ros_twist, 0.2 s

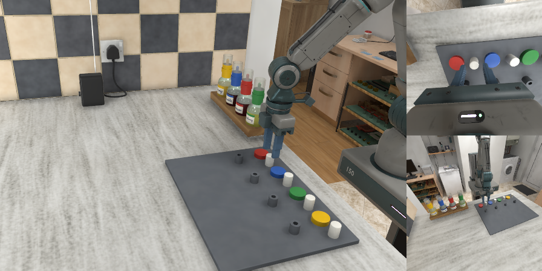R 437 -105 64, 0 0 -100, 0 100 0, 40. Camera 961 712 603, -32 -82 -47, -94 33 6

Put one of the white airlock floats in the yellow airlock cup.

twist: {linear: {x: -0.002, y: -0.002, z: -0.011}, angular: {x: 0.00, y: 0.00, z: 0.00}}
gripper: {position: 0.040}
